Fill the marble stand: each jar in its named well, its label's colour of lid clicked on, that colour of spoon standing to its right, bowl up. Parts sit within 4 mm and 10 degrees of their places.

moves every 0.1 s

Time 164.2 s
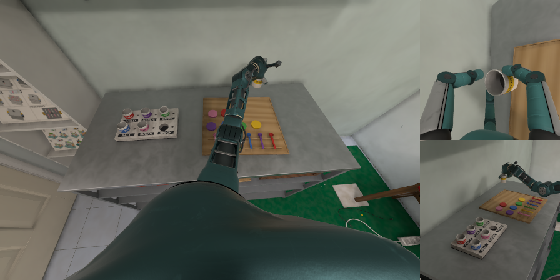C558 R565612419547562563463578450044t500478648i530517652m470517652e518605313

R444511483499495500500
R445511481499494501500
R445511480499493501500
R445510480500492500500
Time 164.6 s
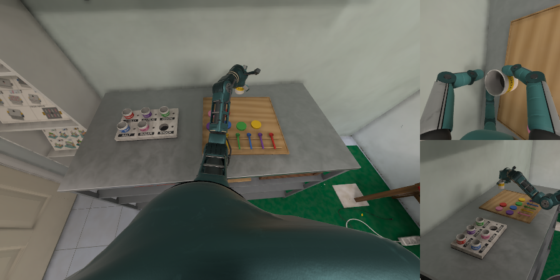C558 R540617411540563567468577445044t500478648i530517652m470517652e507621304

R445509480500491500500
R445508479500491500500
R446508478500491500500
R446509478499491500500
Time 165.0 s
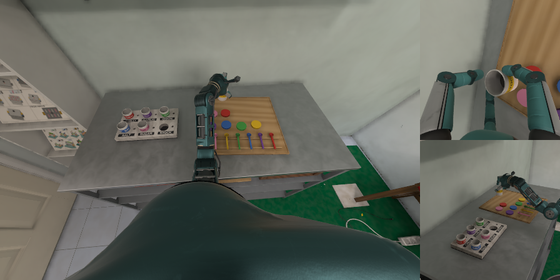C558 R516620401530563572476578442044t500478648i530517652m470517652e498631294

R446509478499491500500
R446508478500490501500
R446508477500490501500
R446508477500489500500
